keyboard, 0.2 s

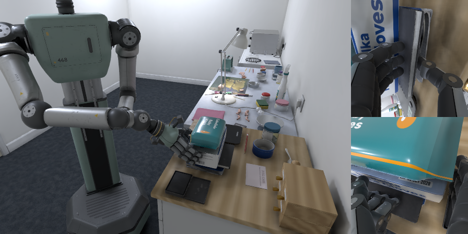R 67 506 699, 84 53 11, 4 14 -99, 126, tips 0 -75 145, 23 74 147, 0 74 147, -23 74 147. L 39 562 763, 85 43 -31, -40 90 15, 14, tips 0 16 145, 23 -16 147, 0 -16 147, -23 -16 147. Camera 611, 0 48 88, 100 0 0

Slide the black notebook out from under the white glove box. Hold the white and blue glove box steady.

R> d2 f2 w1 L> x14 thumb 0 -19 -12 index 0 12 -5 middle 0 13 -5 ring 0 13 -5
